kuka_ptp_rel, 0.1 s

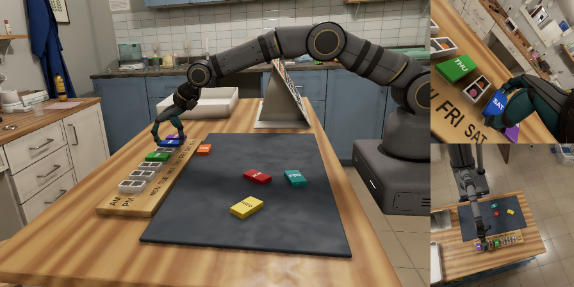R joints -1 54 -1 54 -2 35 4, 703 10 38, 0 -2 -100, 100 -3 0, 52, tips 13 4 104, 20 69 105, 5 69 105. Torso joints 502. Base. Camera 417 822 332, 17 -92 -34, -99 -16 -6

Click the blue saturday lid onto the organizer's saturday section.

PTP_REL {A1 0.04, A2 -0.17, A3 0.02, A4 0.28, A5 0.01, A6 -0.11, A7 -0.04}
GRIP(57.4)
SET_thumb({thumb_x -0.2, thumb_y -2.0, thumb_z -0.1})
SET_index({index_x 0.1, index_y 2.0, index_z 0.1})
SET_middle({middle_x 0.0, middle_y 2.1, middle_z 0.3})
